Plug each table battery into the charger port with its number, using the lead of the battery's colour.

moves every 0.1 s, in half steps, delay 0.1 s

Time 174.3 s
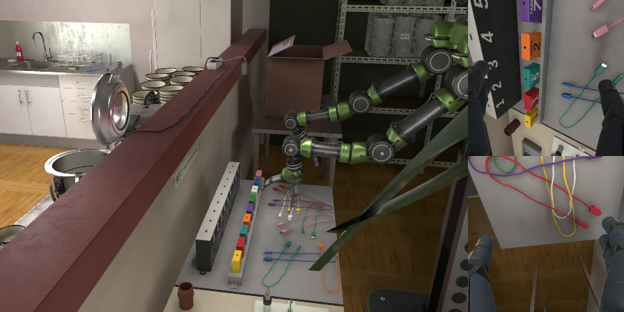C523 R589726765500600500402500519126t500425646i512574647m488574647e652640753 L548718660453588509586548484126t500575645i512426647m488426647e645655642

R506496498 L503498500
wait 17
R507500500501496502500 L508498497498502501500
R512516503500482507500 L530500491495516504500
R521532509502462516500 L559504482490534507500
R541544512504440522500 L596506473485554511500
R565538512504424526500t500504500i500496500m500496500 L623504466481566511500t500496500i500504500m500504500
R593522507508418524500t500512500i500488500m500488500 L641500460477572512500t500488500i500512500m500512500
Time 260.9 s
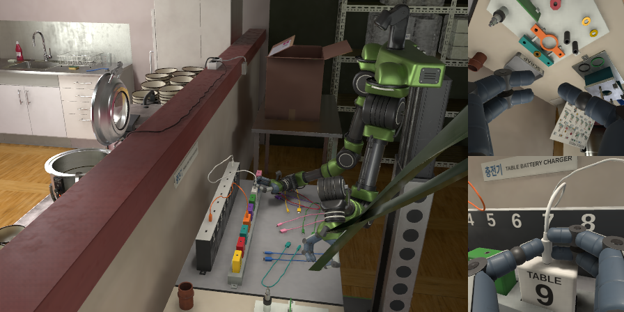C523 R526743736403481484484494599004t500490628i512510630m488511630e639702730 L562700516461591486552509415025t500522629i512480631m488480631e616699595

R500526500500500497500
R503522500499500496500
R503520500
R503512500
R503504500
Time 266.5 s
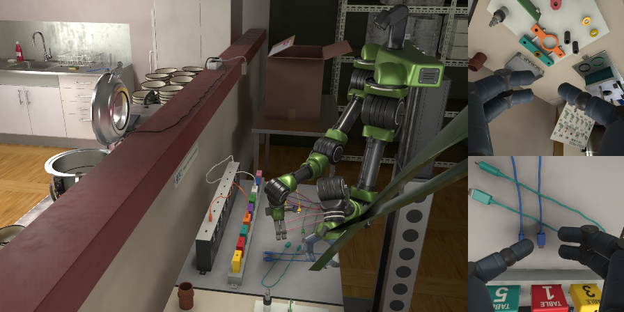C523 R548745621514598484507483402026t500478630i512521630m488521631e601671674 L562700516461591486552509415025t500522629i512480631m488480631e616699595

B500527500
B500538500
B500545500
B500543500
R502500499 B500535500
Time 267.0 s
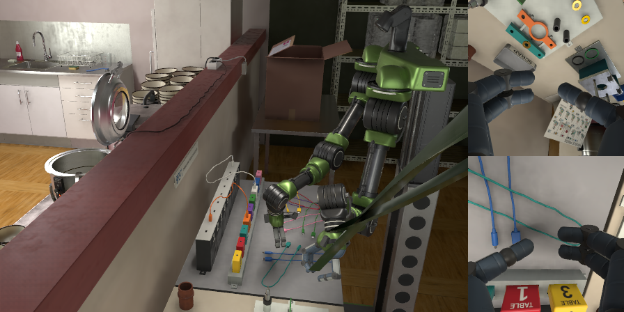C523 R545745605514598484507483402026t500478630i512521630m488521631e598671660 L559700500461591486552509415025t500522629i512480631m488480631e614699581

B500522500
hold
hold
hold
hold
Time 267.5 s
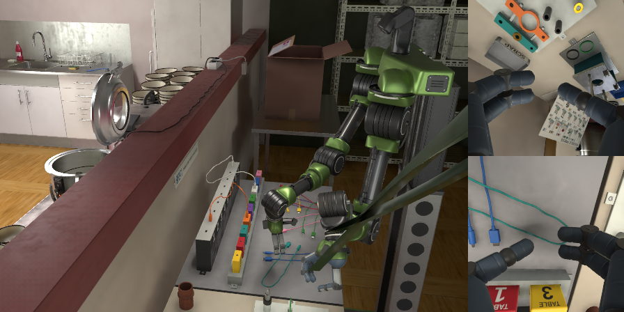C523 R544745598514598484507483402026t500478630i512521630m488521631e597672651 L558699494461591485552509415025t500522629i512480631m488480631e613699572

hold
hold
R502498496500498500500
hold
hold
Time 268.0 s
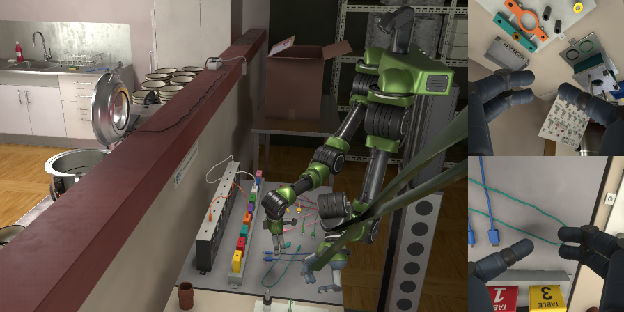C523 R544745597514598485508483402026t500478630i512521630m488521631e597671651 L558700492461591486552509415025t500522629i512480631m488480631e612699571

hold
hold
hold
hold
R498516514502500503500
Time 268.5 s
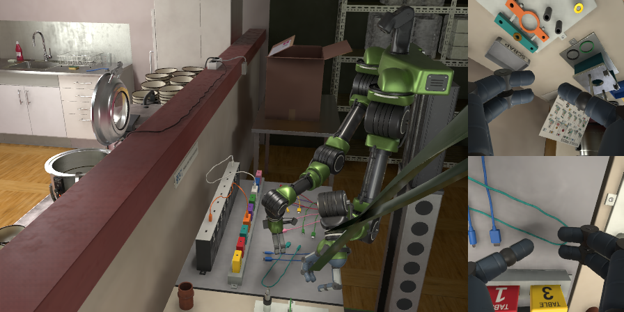C523 R544745598514598484508483402026t500478630i512521630m488521631e597671651 L558700493461591486552509415025t500522629i512480631m488480631e612699571

R496534532505502506500
R496556557510504510500
R497566574514508512500
R493570586518510514500
R487570588518510514500
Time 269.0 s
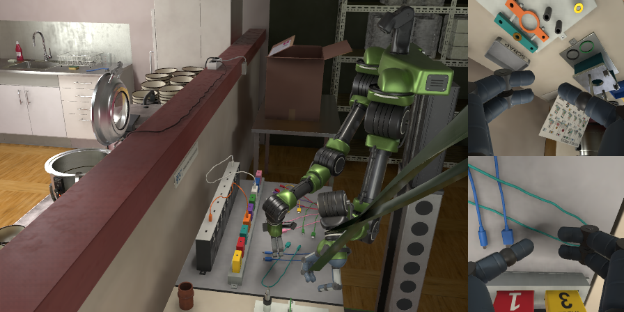C523 R543755608508599491505491401026t500478630i512521630m488521631e599676655 L558700493461591486552509415025t500522629i512480631m488480631e612699571

R483562576513508515500
R482554560508506511500
R486534539504502509500
hold
hold
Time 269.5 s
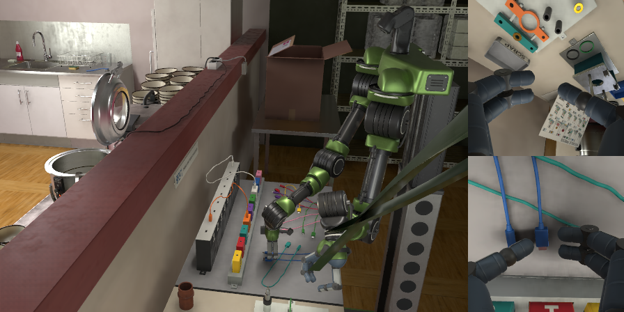C523 R539765620500600497502497400026t500478630i512521630m488521631e599678658 L558700493461591486552509415025t500522629i512480631m488480631e612699571

hold
R503498500
hold
R502504503500502500500
R500516507500504500500
R500526510500506500500
R500530507
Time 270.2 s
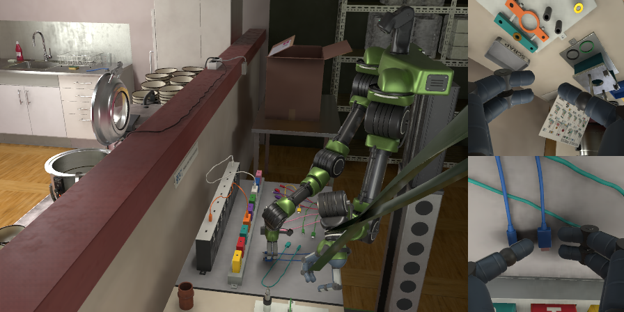C523 R539767620500600497501497400026t500478630i512521630m488521631e599678658 L558700493461591486552509415025t500522629i512480631m488480631e612699571

R501528504
R502524503
R502516503
hold
hold
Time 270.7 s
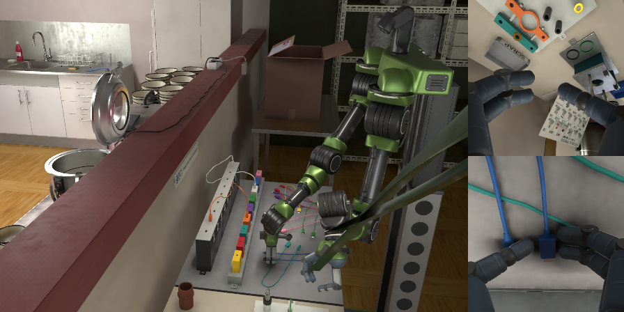C523 R539773621500600498499498400026t500478629i512521630m488521631e594673655 L558700493461591486552509415025t500522629i512480631m488480631e612699571

hold
Rt500505500i500495500m500495500
hold
Rm500495500
Rt500504500i500495500m500495500
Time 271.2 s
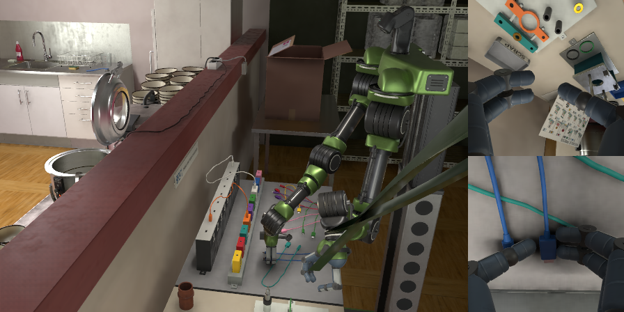C523 R539773621500600498499498400019t500482629i512518630m488518631e594672655 L558700493461591486552509415025t500522629i512480631m488480631e612699571

Rt500504500i500495500m500495500
Rt500499500i500495500m500500499
Rt500505497i500497498m500496497
Rt500511493i500492495m500491495
Rt500516489i500489493m500488494
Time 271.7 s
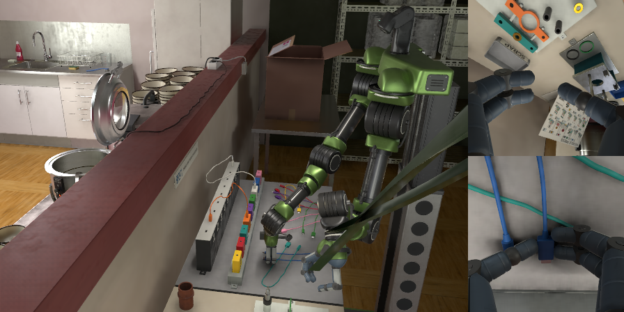C523 R539773621500600498499498400012t500484628i512513630m488514630e594672655 L558700493461591486552509415025t500522629i512480631m488480631e612699571

Rt500512492i500491495m500489495
hold
Rt500511494
Ri500491495m500488494
hold
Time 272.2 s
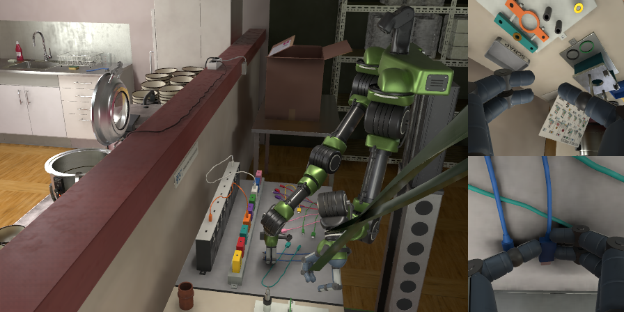C523 R539773621500600498499498400009t500487626i512512629m488515630e594673655 L558700493461591486552509415025t500522629i512480631m488480631e612699571

Rt500512494m500487494
Ri500490495
Rt500512493m500487493
Rm500486493
R504498502
R505498504
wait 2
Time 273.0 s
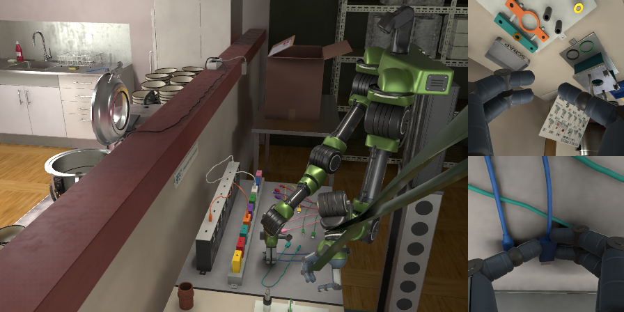C523 R539773621500600498499498400009t500488626i512512629m488515631e594673655 L558700493461591486552509415025t500522629i512480631m488480631e612699571

hold
hold
R503476500497500500500
R504452499493502500500
R506430501487502502500
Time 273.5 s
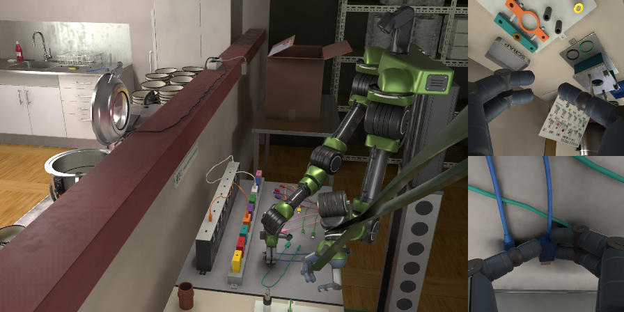C523 R539771621500600497499497400009t500488626i512512630m488515631e595674656 L558700493461591486552509415025t500522629i512480631m488480631e612699571

R510416503476502505500
R511408505467502506500
R509398506460502509500
R509380509450502516500
R504364512444502521500
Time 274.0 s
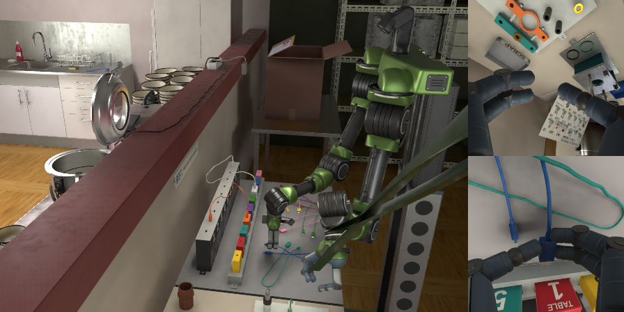C523 R540754621496597478498478403009t500488626i512512630m488515631e608689669 L558700493461591486552509415025t500522629i512480631m488480631e612699571

R501352514439502524500
R497348517438502523500
R496346518439502522500
R495348521441504520500
R495348523444504518500
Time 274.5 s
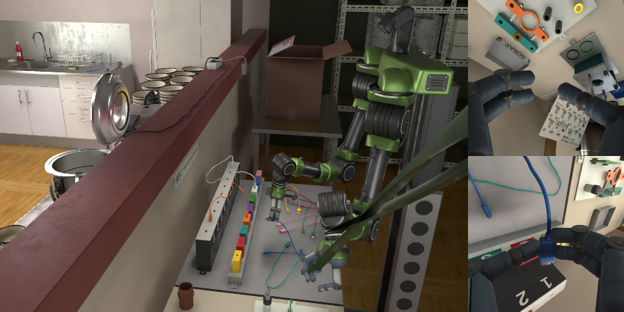C523 R539724623481578441503440420009t500488626i512512630m488515631e619697684 L558700493461591486552509415025t500522629i512480631m488480631e612699571

R496350525447504516500
R496348525449502515500
R499350526451502513500
R500350527452504512500
R503352528452504512500
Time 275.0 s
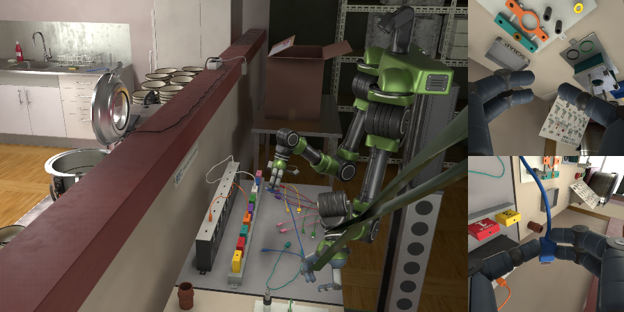C523 R538690627471546416510414449009t500488626i512512630m488515631e621699691 L558700493461591486552509415025t500522629i512480631m488480631e612699571

R503352528454504511500
R504352529454502511500
R505352531455502510500
R507354534455502510500
R511356539455502510500
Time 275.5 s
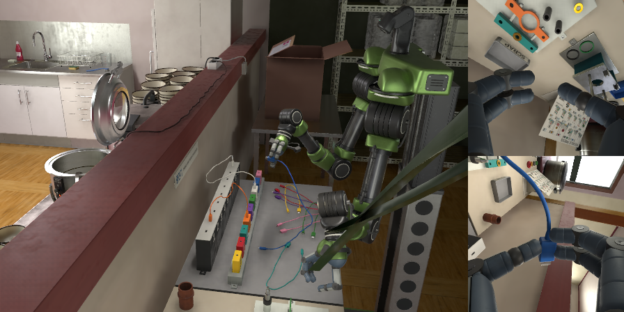C523 R538662632467519408515404475009t500488626i512512630m488515631e617698693 L558700493461591486552509415025t500522629i512480631m488480631e612699571

R514356547456500507500
R517358554457498506500
R520364565458496503500
R524374579460494502500
R529388588461494501500
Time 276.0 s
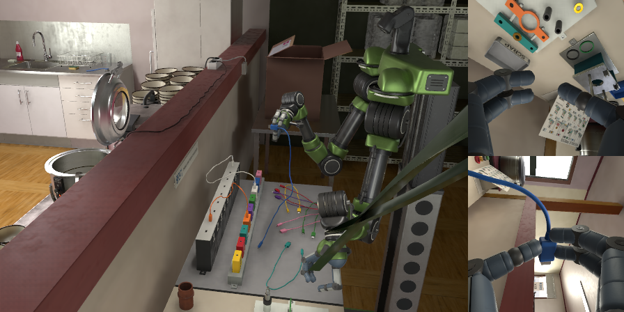C523 R541630644467486407519402507009t500488626i512512630m488515631e607694699 L558700493461591486552509415025t500522629i512480631m488480631e612699571

R530412587468492501500
R528440576476492500500
R521478549
R511508526
R506526508
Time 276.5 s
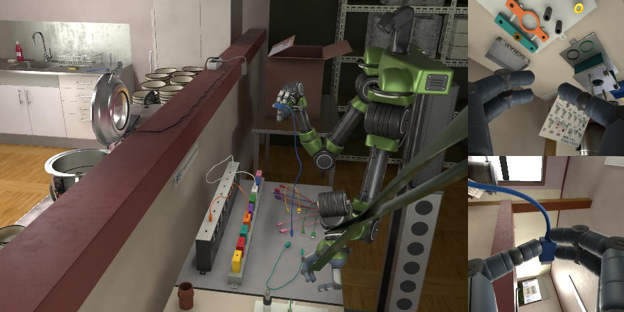C523 R545618657470472409519404523009t500488626i512512630m488515631e604693706 L558700493461591486552509415025t500522629i512480631m488480631e612699571

R503532500498500501500
R503532500
R503532500
R502530503
R502528503
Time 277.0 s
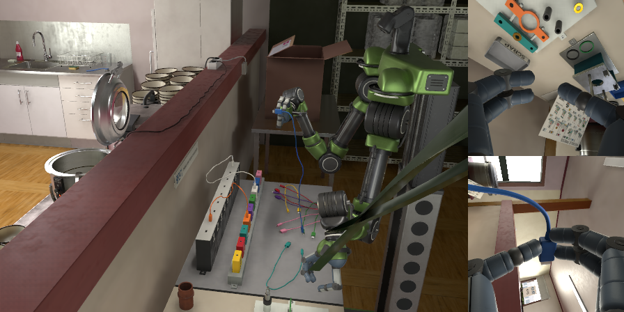C523 R545625657471471409519405524009t500488626i512512630m488515631e612696706 L558700493461591486552509415025t500522629i512480631m488480631e612699571

R502526503
R504522502
R503514500
hold
hold
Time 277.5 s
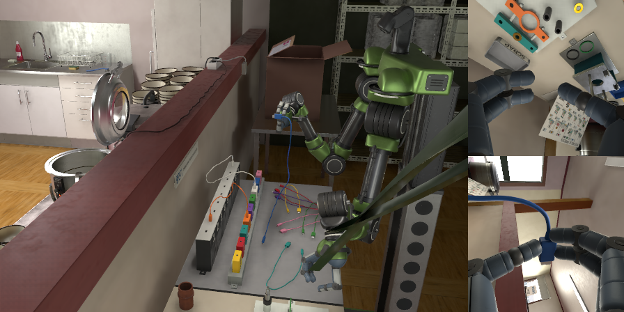C523 R545629657471471409519405524009t500488626i512512630m488515631e616698705 L558700493461591486552509415025t500522629i512480631m488480631e612699571

hold
hold
hold
hold
hold
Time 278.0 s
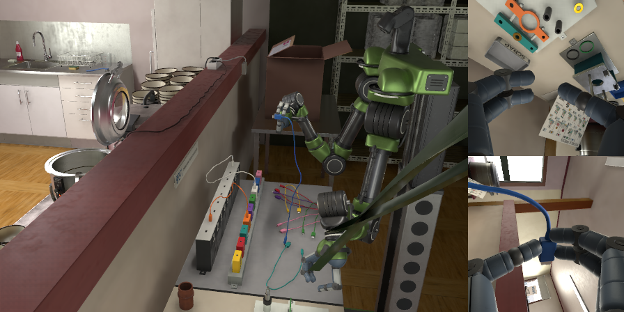C523 R545629657471471409519405524009t500488626i512512630m488515631e616698705 L558700493461591486552509415025t500522629i512480631m488480631e612699571

hold
hold
hold
hold
R487520517493506493500
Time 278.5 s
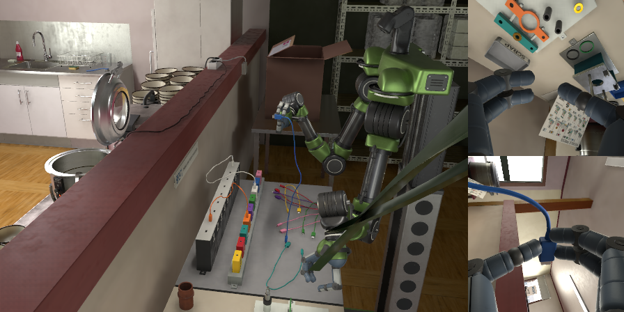C523 R545629657471471409519405524009t500488626i512512630m488515631e616698705 L558700493461591486552509415025t500522629i512480631m488480631e612699571

R469542529482514486500
R449570546470524475500
R438588557462532468500
R431600565458536466500
R427606570457538464500
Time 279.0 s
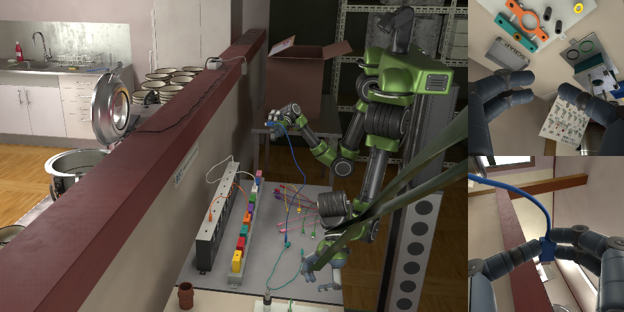C523 R536640664455462419510408537009t500488626i512512630m488515631e626700705 L558700493461591486552509415025t500522629i512480631m488480631e612699571

R427608570457538467500
R427608570457538467500
R430608570457538467500
R430608570457538467500
R433608571457538467500
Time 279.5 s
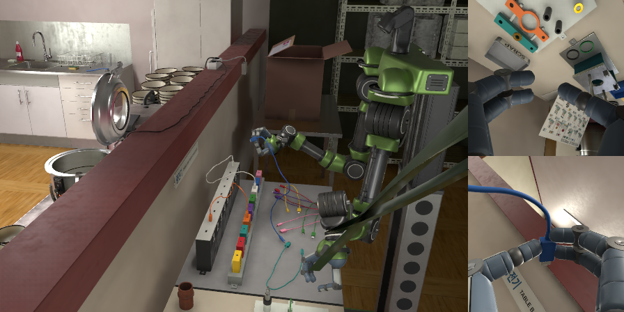C523 R518664681425456451503424565009t500488626i512512630m488515631e641702702 L558700493461591486552509415025t500522629i512480631m488480631e612699571

R433608571455538468500
R434608569456536470500
R436610568456536470500
R437610570456536470500
R437610570456538470500
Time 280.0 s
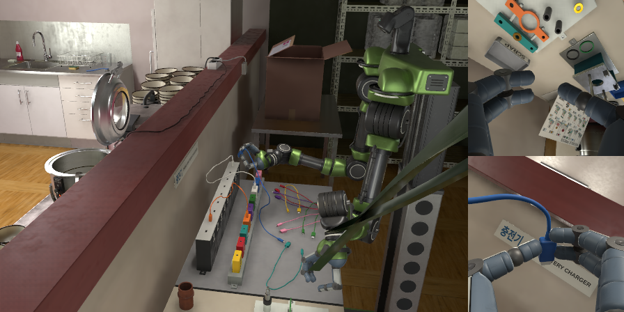C523 R504687696408464485508446584009t500488626i512512630m488515631e641702702 L558700493461591486552509415025t500522629i512480631m488480631e612699571

R438610572456538473500
R440610570456538473500
R443614568455538471500
R448614562456538470500
R459606546460534472500
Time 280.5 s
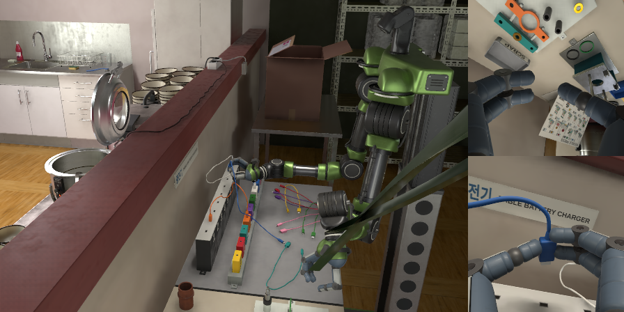C523 R492708709403481516522470593009t500488626i512512630m488515631e636702703 L558700493461591486552509415025t500522629i512480631m488480631e612699571

R472590533466528477500
R487562519477518485500
hold
hold
hold
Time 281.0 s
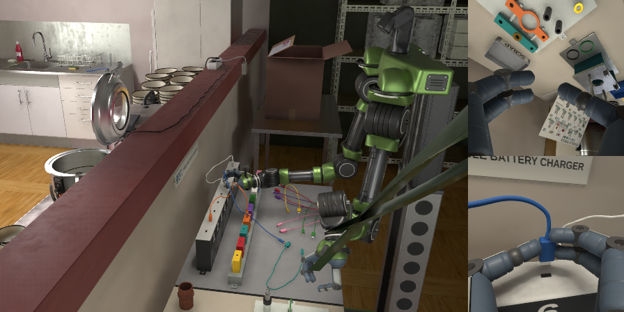C523 R487723715406498533533484593009t500488626i512512630m488515631e629701703 L558700493461591486552509415025t500522629i512480631m488480631e612699571

hold
hold
hold
R500498500
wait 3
R504510502500500497500t500513492i500489494
R506520505499500496500m500485492
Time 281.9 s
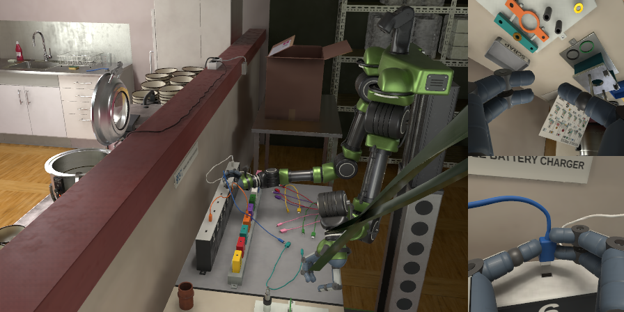C523 R487724715406498533533484593009t500488626i512512630m488515631e629701703 L558700493461591486552509415025t500522629i512480631m488480631e612699571

R506522505498500494500t500514492
R504518505
R500512503
R500512503
R501512502
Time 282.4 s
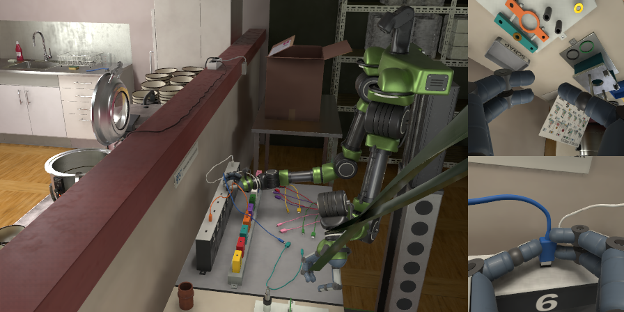C523 R487727715406501533533483593009t500488626i512512630m488515631e629701703 L558700493461591486552509415025t500522629i512480631m488480631e612699571

R501512502
R503514500
R503516500
R504520502
R504524502
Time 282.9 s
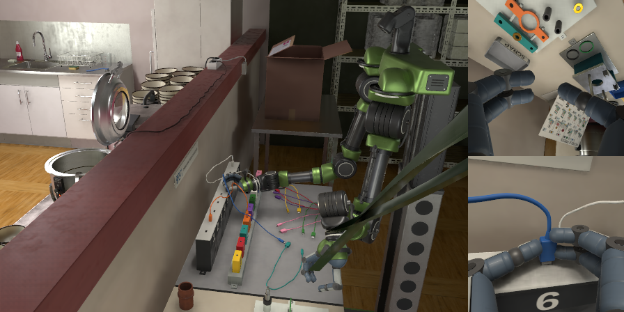C523 R487729715406500533533483593008t500488626i512512630m488515631e627701703 L558700493461591486552509415025t500522629i512480631m488480631e612699571

R504528502
R504528502
R504528502
R504526502
R502516503
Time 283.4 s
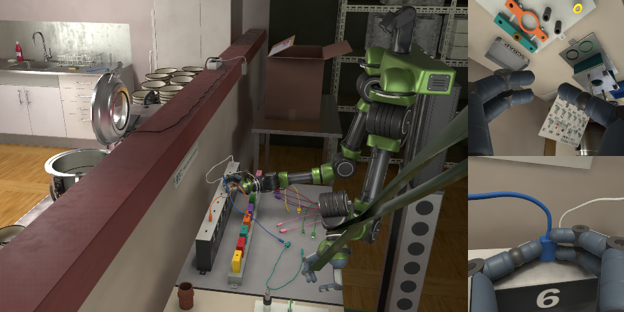C523 R487730715406500533533483593009t500488626i512513630m488515631e627700703 L559700493461591486552509415025t500522629i512480631m488480631e612699571

R502504503
R502502503
R502500503
hold
hold
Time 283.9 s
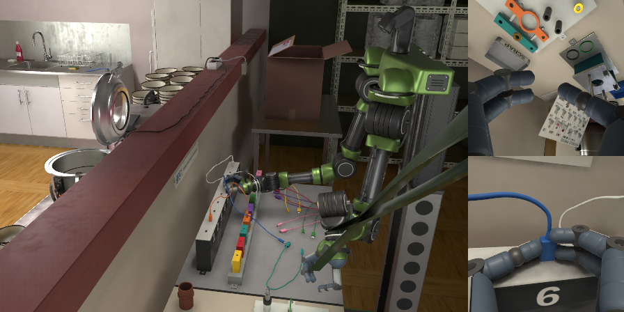C523 R487730715406501533533483593009t500488627i512512629m488515631e628701703 L558700493461591486552509415025t500522629i512480631m488480631e612699571

hold
R501500502i500488494
R504496499t500508495i500493496m500489494
R518490494499498491500t500498500i500501500m500498498
R536480492497498482500t500491502i500507501m500505499
R550470501503492473500t500491503i500509501m500505499
R560466521512486465500t500492502m500505499
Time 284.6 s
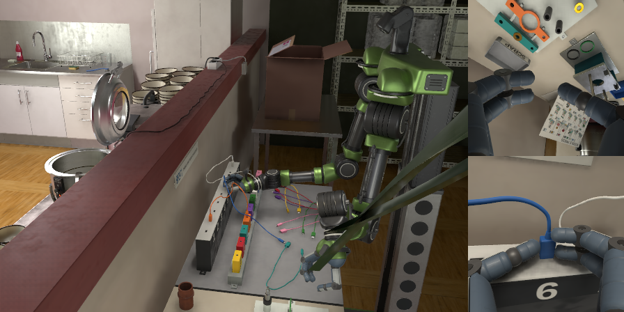C523 R490729714406507532531482594016t500483628i512515630m488517630e630701703 L558700493461591486552509415025t500522629i512480631m488480631e612699571

R561464547524476458500t500497501i500503500m500503500
R564468565532470452500i500501500m500501500
R565468574537464449500
R566468575538462450500
R562468569537462456500
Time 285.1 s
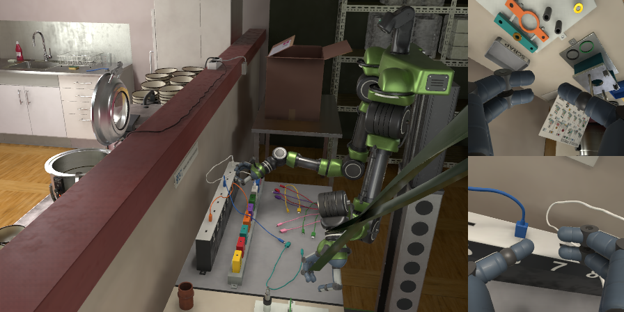C523 R502722723406531518504460591025t500478629i512521630m488521630e638702703 L558700493461591486552509415025t500522629i512480631m488480631e612699571

R555472559532464462500
R538480539523474474500
hold
R507496507
hold
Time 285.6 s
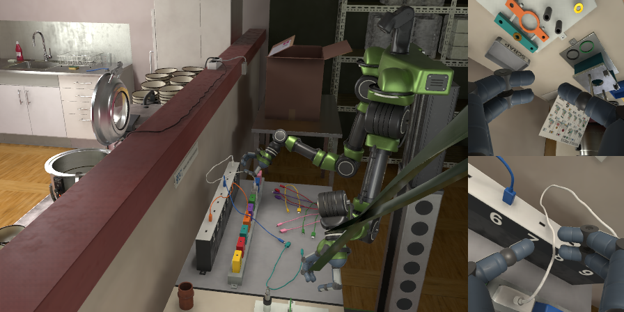C523 R511719732412548507477446581025t500478629i512521630m488521630e633701707 L558700493461591486552509415025t500522629i512480631m488480631e612699571

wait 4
R502500499
hold
R502500499
hold
hold
R518502477493510493500
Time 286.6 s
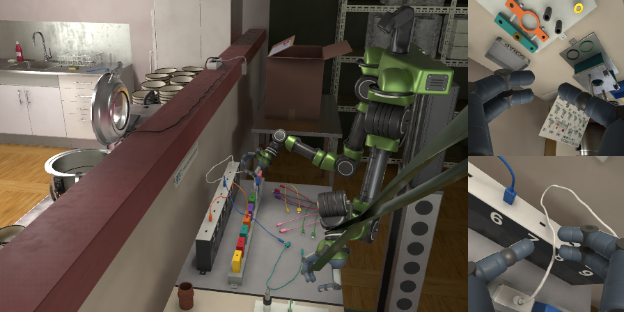C523 R511719732412548507477446581025t500478629i512521630m488521630e632701707 L558700493461591486552509415025t500522629i512480631m488480631e612699571

R537504452484520484500
R562510418474534474500
R578514397467542467500
R586522384464548464500
R588528380463550462500
